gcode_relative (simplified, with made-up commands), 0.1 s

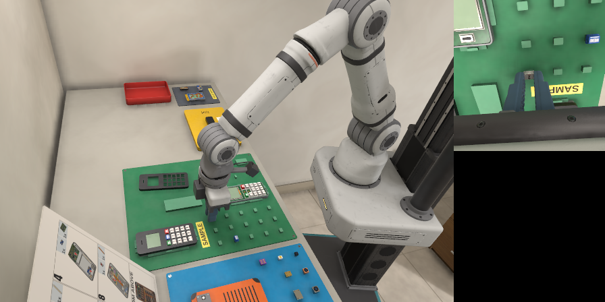R 517 245 23, 0 -1 -100, -30 95 -1, 11. Camera 533 767 645, -5 -78 -62, -100 -1 9

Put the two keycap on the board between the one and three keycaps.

G91 G1 X-0.9 Y-0.9 Z2.7 A0.0 B0.0 C0.0 S9.3
